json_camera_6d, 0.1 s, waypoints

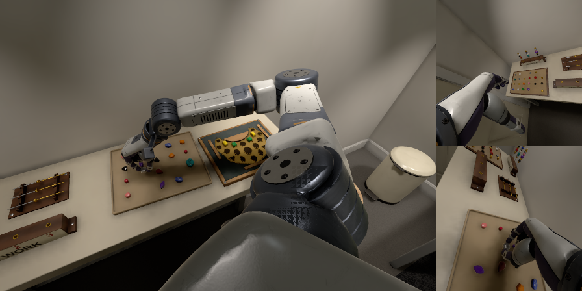R -234 71 653, 0 70 72, -100 -6 6, 8, tips 15 30 124, 15 62 125, 6 44 71, -10 40 63, -21 39 57. L -579 158 110, 0 70 72, 86 37 -36, 96, tips 15 12 123, 21 -106 124, 4 -106 125, -13 -107 122, -28 -104 102. Head -59 46. Camera 567, 0 -69 -72
{"right": {"position": [-0.234, 0.071, 0.653], "rotation": [-0.089, 0.714, -0.694, -0.996, -0.062, 0.063], "gripper": 0.008, "thumb": [0.015, 0.030, 0.124], "index": [0.015, 0.062, 0.125], "middle": [0.006, 0.044, 0.071], "ring": [-0.010, 0.040, 0.063], "little": [-0.021, 0.039, 0.057]}, "left": {"position": [-0.579, 0.158, 0.110], "rotation": [0.515, -0.617, 0.596, 0.857, 0.369, -0.358], "gripper": 0.096, "thumb": [0.015, 0.012, 0.123], "index": [0.021, -0.106, 0.124], "middle": [0.004, -0.106, 0.125], "ring": [-0.013, -0.107, 0.122], "little": [-0.028, -0.104, 0.102]}, "head": [-1.030, 0.802]}

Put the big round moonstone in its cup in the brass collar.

{"right": {"position": [-0.191, 0.049, 0.654], "rotation": [-0.084, 0.715, -0.694, -0.996, -0.061, 0.058], "gripper": 0.006, "thumb": [0.015, 0.032, 0.124], "index": [0.015, 0.060, 0.125], "middle": [0.006, 0.044, 0.072], "ring": [-0.010, 0.041, 0.064], "little": [-0.021, 0.039, 0.057]}, "left": {"position": [-0.578, 0.158, 0.109], "rotation": [0.515, -0.616, 0.596, 0.857, 0.370, -0.358], "gripper": 0.096, "thumb": [0.015, 0.012, 0.123], "index": [0.021, -0.106, 0.124], "middle": [0.004, -0.106, 0.125], "ring": [-0.013, -0.107, 0.122], "little": [-0.028, -0.104, 0.102]}, "head": [-1.027, 0.802]}
